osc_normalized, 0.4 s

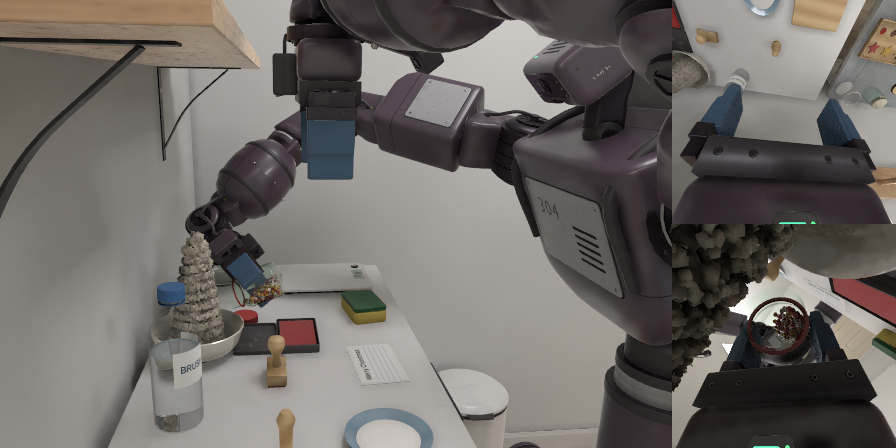R 649 -176 110, -52 76 -39, -34 -60 -72, 59. L 571 180 373, 0 0 -100, 0 100 0, 94. Camera 618 701 441, -11 -96 -25, -99 11 1

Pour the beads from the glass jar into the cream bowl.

[-0.001, 0.066, 0.076, 0.075, 0.155, -0.244, -0.05, 0.000, 0.000, 0.000, 0.000, 0.000, 0.000, -1.00]
